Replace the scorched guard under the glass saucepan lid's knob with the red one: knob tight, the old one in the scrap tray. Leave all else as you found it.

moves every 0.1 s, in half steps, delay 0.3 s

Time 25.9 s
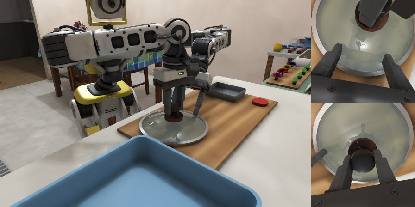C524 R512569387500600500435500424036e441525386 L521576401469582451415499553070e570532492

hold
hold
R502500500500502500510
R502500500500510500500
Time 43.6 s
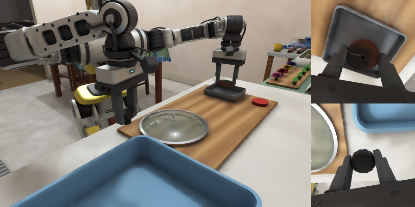C524 R482559358500600500448500415036e415522378 L567573448500600500415500553052e571526519

L500512500500500500512
L500504500
L500502500
hold
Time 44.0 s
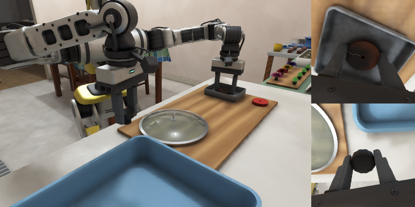C524 R482560358500600500448500415036e415522377 L567579448500600500415500553052e572528520

hold
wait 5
L500474500
L502448498500500500506
L517436487
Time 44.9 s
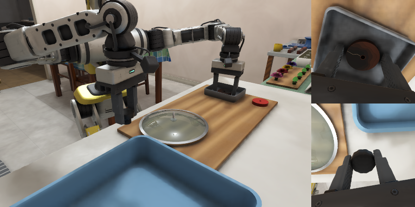C524 R482559358500600500448500415036e415522378 L567580448500600500415500553064e572528520

L536444472
L557468454e497476454
L569492444
L576504437
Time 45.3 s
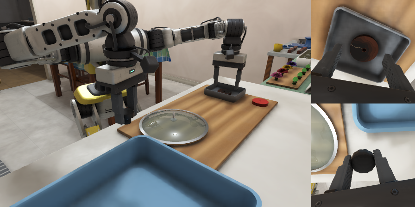C524 R482559358500600500448500415036e415522378 L570569446500600500415500553070e572524516

L574510437
L565520446
L552530459
L533534476
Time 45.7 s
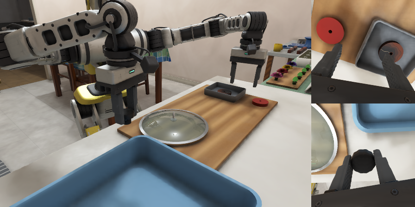C524 R482559358500600500448500415036e415523378 L585567434499600500415499553070e571522502

L513530489
L504518498
hold
hold
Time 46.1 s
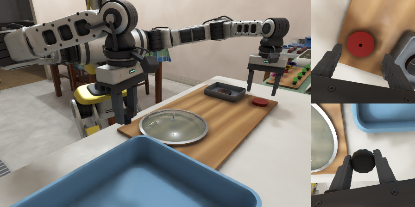C524 R482560358500600500448500415036e415523378 L594573427499600500415499553070e570524494

hold
L498520498
L498538496
L498536496
